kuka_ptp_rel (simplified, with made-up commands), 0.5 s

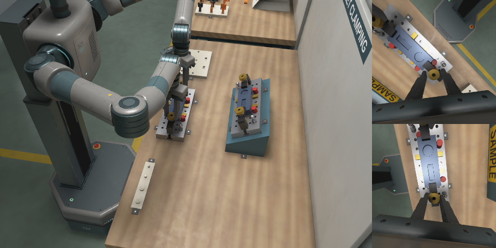R joints 98 32 -100 121 -87 82 -166, 496 -107 953, 0 0 -100, 96 -28 0, 35. L joints 108 30 -113 121 -83 70 140, 495 109 952, 0 0 -100, -80 61 0, 47. Torso joints 698. Base. Camera 720 -1077 1936, -11 68 -72, 98 17 1

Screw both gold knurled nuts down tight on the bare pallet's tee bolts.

R: PTP_REL {A1 0.01, A2 0.04, A3 0.00, A4 0.01, A5 0.03, A6 -0.02, A7 0.95}
R: GRIP(0.2)
L: PTP_REL {A1 0.02, A2 -0.07, A3 0.07, A4 0.09, A5 -0.18, A6 0.07, A7 -0.77}
L: GRIP(24.6)
